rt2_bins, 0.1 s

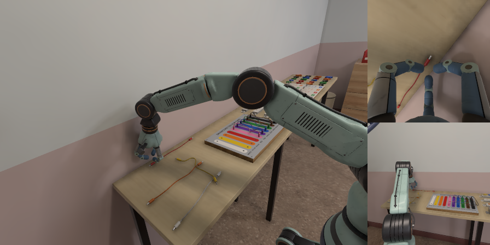R 636 239 35, 20 0 -98, 98 1 20, 21, tips 0 -19 131, 16 9 131, -16 9 131. Base. Camera 53 584 495, 66 -62 -42, -72 -69 -9

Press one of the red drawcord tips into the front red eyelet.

0 130 128 120 128 128 128 220 128 124 130 132 131 131 124 131 131 128 128 128
